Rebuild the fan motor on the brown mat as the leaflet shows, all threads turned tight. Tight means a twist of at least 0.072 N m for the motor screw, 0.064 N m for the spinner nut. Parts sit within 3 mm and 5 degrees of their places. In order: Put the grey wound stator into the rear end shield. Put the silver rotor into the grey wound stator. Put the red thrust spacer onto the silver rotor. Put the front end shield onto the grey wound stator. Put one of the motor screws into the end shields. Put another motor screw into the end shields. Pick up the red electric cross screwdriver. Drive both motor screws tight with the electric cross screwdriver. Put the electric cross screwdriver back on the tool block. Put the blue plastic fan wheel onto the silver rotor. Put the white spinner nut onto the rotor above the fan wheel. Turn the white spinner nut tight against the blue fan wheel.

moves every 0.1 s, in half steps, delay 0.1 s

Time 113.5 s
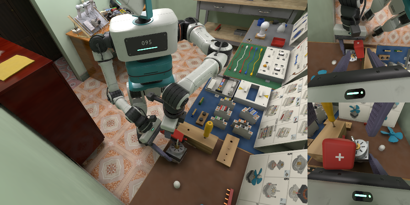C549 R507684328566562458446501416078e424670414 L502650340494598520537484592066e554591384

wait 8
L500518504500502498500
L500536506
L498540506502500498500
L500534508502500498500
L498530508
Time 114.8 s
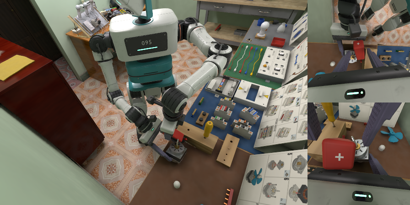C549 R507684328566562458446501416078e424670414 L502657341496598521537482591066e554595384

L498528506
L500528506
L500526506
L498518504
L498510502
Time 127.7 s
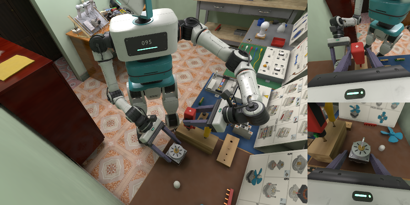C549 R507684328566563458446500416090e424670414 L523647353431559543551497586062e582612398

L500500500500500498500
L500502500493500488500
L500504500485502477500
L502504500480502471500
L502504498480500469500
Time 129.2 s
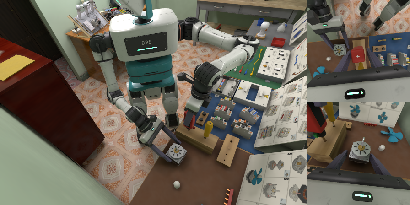C549 R507684328566563458446500416090e424670414 L525649351493600505552500586062e584595398

L504498498489500483500
hold
hold
hold
L500500500502500500460
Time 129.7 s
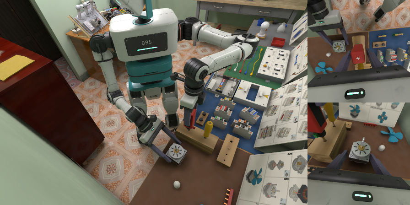C549 R507684328566563458446500416090e424670414 L525649351501600500552500586062e583593397

L500500500502500500460
L500500500500500500460
L500500500500500500460
L500500500500500500460
L500500500500500500490
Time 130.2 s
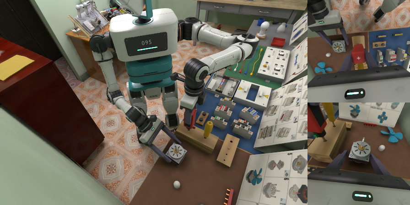C549 R507684328566563458446500416090e424670414 L525649351501600500551499586042e583593397

L500500500500500500490
L500500500500500500490
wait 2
L500500500500506500500
L500502502500528500500
L500502502500554500500
L500502500500578502500
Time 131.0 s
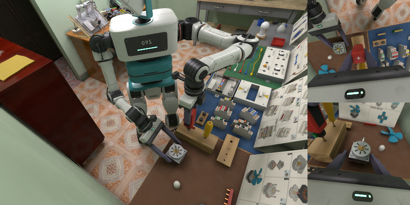C549 R507683328566563458446500416090e424670414 L525649351501600500574499567042e583594397

L500502500502594500500e502496502
L498502500502600500500
L500502500502600500500
L500502500500602500500
L500502500500600500500
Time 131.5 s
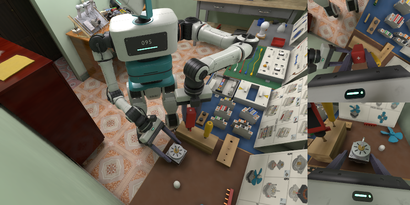C549 R507684328566563458446500416090e424670414 L525649351501600500599499489042e583594397

L500502500500582500500
L500502500502560500500
L500502500500534500500
hold
hold
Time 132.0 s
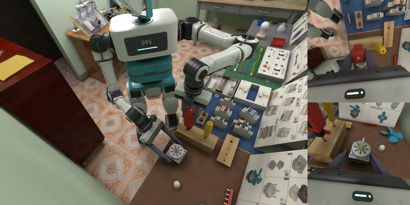C549 R507684328566563458446500416090e424670414 L525649351501600500583499444042e583594397

hold
R500500500500500500504 L500502498500498500520
hold
L500502498500500500500
hold
hold
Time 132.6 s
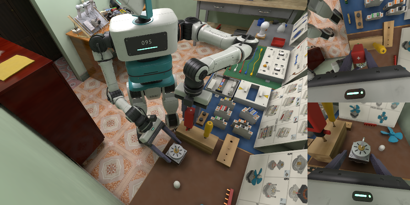C549 R507684328566563458446500416094e424670414 L525649351501600500583500444059e583594397

L500500500
R492492504 L500492500
R481482513 L500480500
R469470520 L500466500
R459462526 L500454500
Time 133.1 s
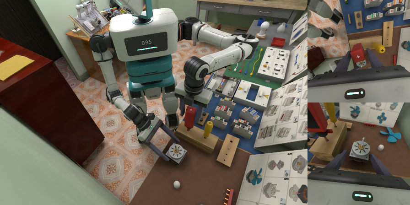C549 R503680330566563458446500416094e421670415 L525645351501600500583499445062e583593397

R457460528 L500448500
R463466524 L500444500e494458502
R467468522 L498436500e490442505
R463466522 L498424500e486442505
R469472520 L500436500e488456505
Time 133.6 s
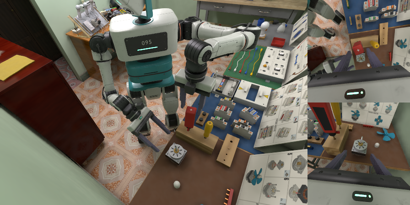C549 R492670337566563458446500416094e415671417 L525628351501600500583500445062e580581397

R485486511 L500468500
hold
hold
hold
hold
hold
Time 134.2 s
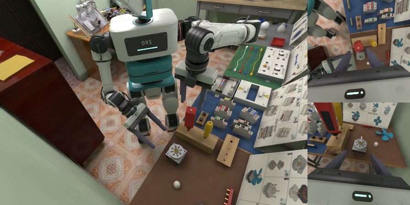C549 R490668338566563458446500416094e413671417 L525624351501600500583499445062e579578398

R498500504 B502500501
R496500508 L502500502 B504500502
R497502512 L504500500 B506500503
R495500514500502500500e501506518 L504500500500498500500 B508500504
R493500518 L504500502 B510500505
R491500523 L504500502 B512500506
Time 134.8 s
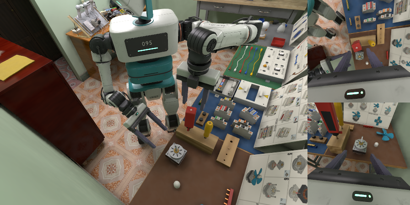C549 R491668339566563458447500415094e414672416 L528624349501600500584499446062e581578396

R487502525500502500500 L504500500 B513500506
R485502527 L502500500 B514500507
R485500527500502500500 L502500502 B515500508
R486500529500502500500 L502500502500498500500 B516500508
R484500529500502500500 B516500507
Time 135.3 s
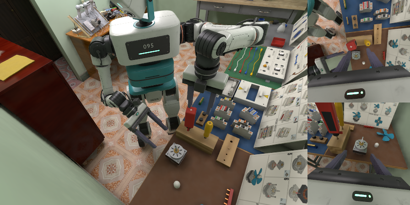C549 R491668338566562459447500415094e412674413 L532624343501600500586499449062e585578391

R482500529500504500500 B515500507
R484500529e494504530 L500500500 B515500508
R486500529500502500500 B515500508
R485502525502502500500 B514500507
R483502521500504500500 B512501506
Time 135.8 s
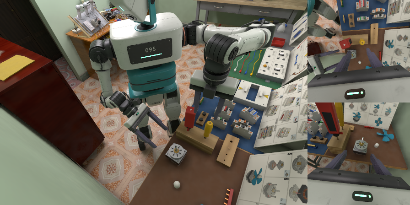C549 R492668338567562459447500415094e412675411 L537624337501600500588499452062e588578386

R485500521 L498500500 B511501505
R489500519500502502500 L498500500500502500500 B509500505
R489500513 L496500498 B508499504
R491500511502502500500 L496500498 B506500503
R492500506 L496500498 B504500502
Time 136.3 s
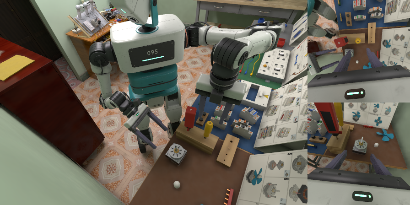C549 R491668338566563459447500415094e410675410 L539624332501600500588500453062e590578383

R496500504
R496500502 L496500498
R496500500 L496500498500502500500
hold
L500500500
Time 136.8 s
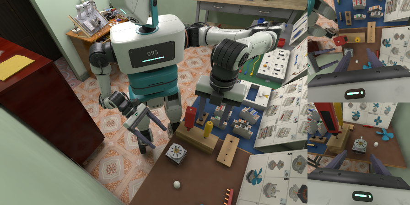C549 R490668338566563459447500415094e410675410 L539624331501600500588500452062e589578382

hold
hold
R507488478500500500496 L500500500
R513474451500500500490
R520464429
R525458415500500500484
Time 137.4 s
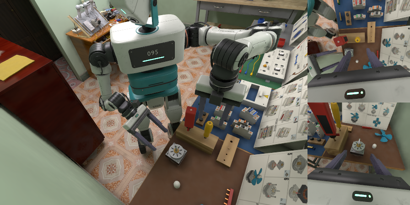C549 R492664331566563459447500415085e415674398 L539624331501600500588500452062e589578382

R527462408e549474403
R527470406500500502494e545470413
R529480404e536468424
R527490402500500500494e531466434
R527500402e527466444
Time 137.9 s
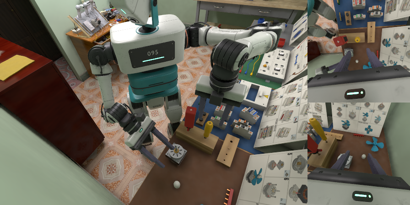C549 R500656306565564460447500415066e426665374 L539624331501600500588499452062e589578382

R527510402498502500494e525468451
R527524406e524470459
R525536411498502500494e522472467
R523548415e520472471
R522558421498500500494e523474475
